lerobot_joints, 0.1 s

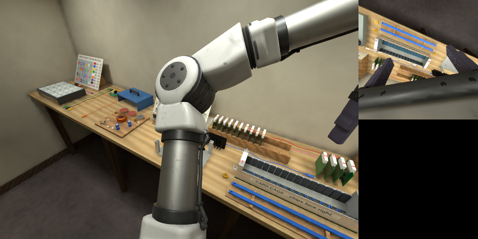R joints 2 124 58 91 52 115 68, 436 -343 468, 0 0 -100, 0 100 0, 110. Torso joints 674. Base. Head -4 34. Camera 258 -7 634, 82 -6 -56, -7 -100 0
{"j1.pos": 1.8, "j2.pos": 123.6, "j3.pos": 58.3, "j4.pos": 91.4, "j5.pos": 51.5, "j6.pos": 115.1, "j7.pos": 68.2, "grip.pos": 100, "t1.pos": 673.5, "forward.pos": 0.0, "left.pos": 0.0, "turn_left.pos": 0.0, "pan.pos": -4.3, "tilt.pos": 34.2}

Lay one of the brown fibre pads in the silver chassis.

{"j1.pos": 1.8, "j2.pos": 123.6, "j3.pos": 58.2, "j4.pos": 91.4, "j5.pos": 51.5, "j6.pos": 115.1, "j7.pos": 68.2, "grip.pos": 100, "t1.pos": 673.5, "forward.pos": 20.5, "left.pos": 36.4, "turn_left.pos": -1.9, "pan.pos": -4.3, "tilt.pos": 34.2}
